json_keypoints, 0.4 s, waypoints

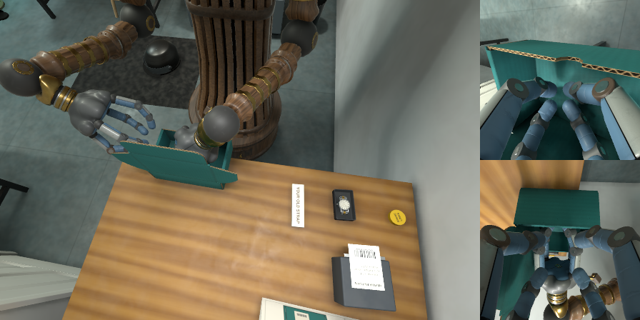R 610 -122 936, 5 73 -68, -73 49 48, 62, tips 0 -41 179, 41 0 179, 0 41 179, -40 0 178. L 619 -22 838, 1 -54 -84, -70 60 -39, 20, tips 0 20 179, 19 0 179, 0 -20 179, -19 0 179. Base. Camera 881 234 1531, -38 -10 -92, -17 98 -4
{"right": {"points": [603.8, -209.7, 1017.3, 639.5, -142.1, 916.0, 579.6, -101.5, 955.5], "thumb": [0.0, -41.1, 179.0], "index": [40.5, 0.0, 178.5], "middle": [-0.2, 40.9, 178.5], "ring": [-40.1, 0.0, 178.4]}, "left": {"points": [618.4, 42.7, 939.1, 605.4, -9.9, 830.2, 633.0, -33.8, 845.7], "thumb": [0.0, 19.7, 179.3], "index": [19.4, 0.0, 178.6], "middle": [-0.1, -19.6, 178.8], "ring": [-19.2, -0.2, 178.9]}, "base": [0.0, 0.0, 0.000]}

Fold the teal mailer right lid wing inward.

{"right": {"points": [618.6, -251.5, 1018.9, 653.0, -177.1, 921.6, 592.0, -139.0, 965.8], "thumb": [0.0, -41.7, 179.0], "index": [41.9, -0.1, 178.5], "middle": [-0.2, 42.3, 178.6], "ring": [-41.5, 0.0, 178.4]}, "left": {"points": [614.8, 36.6, 951.7, 614.8, 14.7, 832.1, 641.9, -12.1, 843.6], "thumb": [0.0, 19.3, 179.0], "index": [19.5, -0.2, 179.0], "middle": [-0.1, -19.6, 178.6], "ring": [-19.2, -0.4, 178.7]}}
